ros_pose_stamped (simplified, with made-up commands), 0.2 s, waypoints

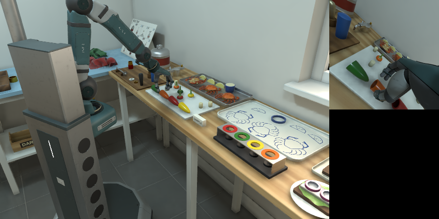R 441 -157 59, 0 3 -100, 89 -45 -2, 39, tips 15 20 124, 24 74 125, 6 75 125. Base. Camera -632 -863 605, 74 48 -46, 53 -85 -4
pose: {position: {x: 0.4410, y: -0.1569, z: 0.0588}, orientation: {x: -0.852, y: -0.523, z: -0.007, w: 0.016}}
gripper: {position: 0.0392}
thumb: {thumb_x: 0.0153, thumb_y: 0.0199, thumb_z: 0.1240}
index: {index_x: 0.0239, index_y: 0.0735, index_z: 0.1252}
middle: {middle_x: 0.0060, middle_y: 0.0746, middle_z: 0.1250}
base: {forward: 0.0000, left: 0.0000, turn_left: 0.000}

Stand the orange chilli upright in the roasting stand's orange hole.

pose: {position: {x: 0.4396, y: -0.1567, z: 0.0387}, orientation: {x: -0.853, y: -0.522, z: -0.007, w: 0.016}}
gripper: {position: 0.0330}
thumb: {thumb_x: 0.0153, thumb_y: 0.0239, thumb_z: 0.1240}
index: {index_x: 0.0239, index_y: 0.0695, index_z: 0.1252}
middle: {middle_x: 0.0060, middle_y: 0.0706, middle_z: 0.1250}
